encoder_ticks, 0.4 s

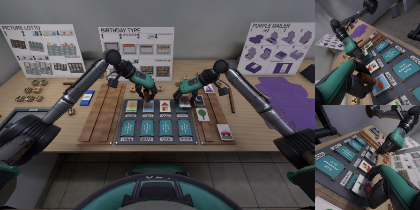R joints 40 41 -35 100 83 -82 -56, 458 -137 56, 1 2 -100, 0 100 2, 52, tips 15 10 124, 24 77 125, 7 77 125, -10 42 58, -22 41 53. L joints 48 33 -42 103 78 -83 -41, 451 52 98, -1 0 -100, -1 100 0, 18, tips 15 -31 124, 24 -65 125, 6 -63 125, -10 -43 55, -22 -42 50. Torso joints 252. Base. Head 0 48. Camera 127 0 493, 57 0 -82, 0 -100 0
2498,2519,1654,3181,2994,1118,1414,52,15,10,124,24,77,125,7,77,125,-10,42,58,-22,41,53,2594,2421,1574,3215,2936,1100,1581,18,15,-31,124,24,-65,125,6,-63,125,-10,-43,55,-22,-42,50,252,0,0,2048,2049,2599

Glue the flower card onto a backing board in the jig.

2476,2521,1650,3205,2986,1134,1427,38,16,17,124,23,74,125,6,73,124,-10,41,59,-21,41,53,2594,2421,1574,3216,2936,1100,1581,3,18,-57,114,21,-50,119,6,-50,119,-10,-43,56,-21,-42,51,252,0,0,2048,2049,2598
